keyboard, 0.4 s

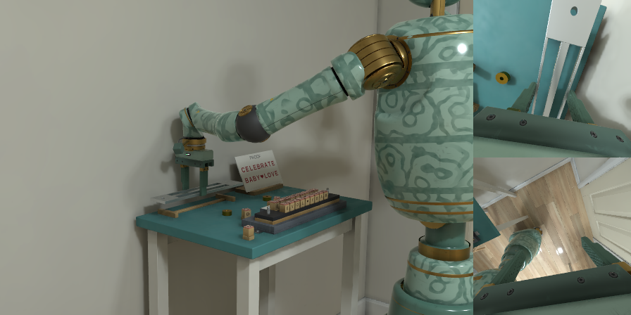R 683 96 1985, 0 100 0, 78 0 63, 110. L -120 380 1646, -1 100 0, -77 0 64, 60. Base. Camera 438, 0 17 99, 100 -1 0

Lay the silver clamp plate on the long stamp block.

L> d62 r26 s45 x10
